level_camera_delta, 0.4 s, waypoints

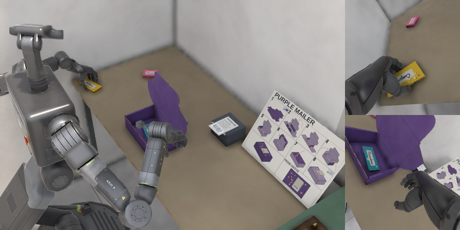R -10 1258 1185, 0 100 -1, 49 1 87, 52, tips 15 13 124, 21 80 125, 4 80 125, -12 81 121, -28 82 109. L -444 1370 1763, 9 99 -8, -67 0 -74, 52, tips 16 -15 125, 20 -83 125, 4 -82 125, -13 -82 121, -28 -78 109. Base. Camera 2166, 0 67 74, 100 0 0

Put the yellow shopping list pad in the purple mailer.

R500500500500500500501t500500500i500500500m500500500r500500500l500500500 L507480492500501500486t498495499i501505500m501504500r500501500l500500500 B500500500
